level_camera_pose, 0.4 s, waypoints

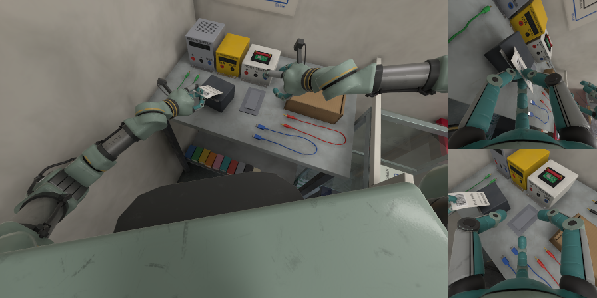R 173 447 498, -37 60 70, 89 45 8, 60, tips 0 -39 147, 33 18 147, -33 19 147. L -90 521 499, 48 42 77, 22 -91 36, 0, tips 0 9 147, 6 -4 147, -7 -4 146. Base. Head -10 62. Camera 648, 0 89 46, 100 0 0
R543612375463560570589545508060t500500500i500500500m500500500 L478630375548542577522409536000t500500500i500500500m500500500 B500500500 E500500

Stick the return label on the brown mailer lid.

L479619377548542577522409536000t500495497i495503497m505503497
